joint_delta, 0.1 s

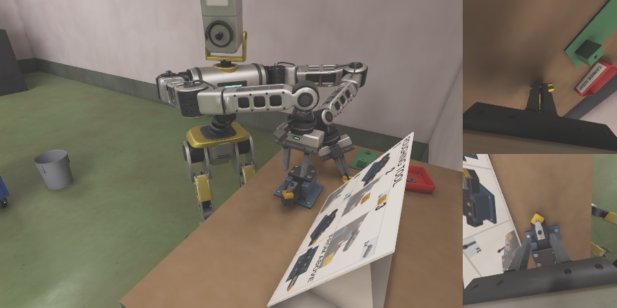R joints 97 -1 -85 55 -87 98 -70, 521 27 131, 0 1 -100, -81 -58 0, 40. L joints 103 55 -118 121 -125 81 44, 457 288 21, 42 34 -84, 36 79 50, 4. Torso joints 356. Base. Camera 1029 -356 524, -81 31 -49, 36 93 1

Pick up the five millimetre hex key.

R498513500512500500479500 L510502506504511508493496 B500500500
